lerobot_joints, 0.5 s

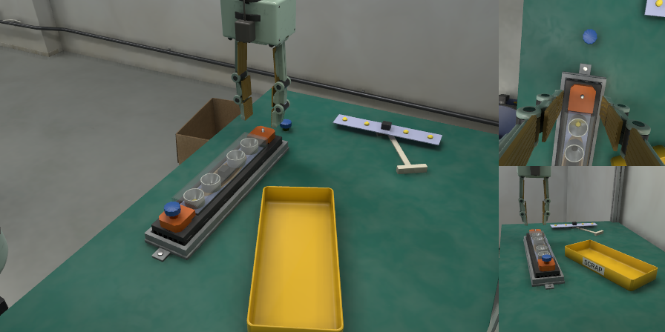R joints 45 41 115 0 24 -44, 523 -489 106, 0 0 -100, -2 -100 0, 61. Torso joints 166. Camera -242 -914 578, 70 42 -57, 49 -87 -4
{"j1.pos": 44.8, "j2.pos": 41.1, "j3.pos": 114.7, "j4.pos": 0.3, "j5.pos": 24.4, "j6.pos": -44.1, "grip.pos": 35, "t1.pos": 166.3}

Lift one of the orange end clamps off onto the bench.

{"j1.pos": 44.7, "j2.pos": 43.2, "j3.pos": 114.7, "j4.pos": 0.1, "j5.pos": 22.1, "j6.pos": -43.8, "grip.pos": 35, "t1.pos": 166.2}
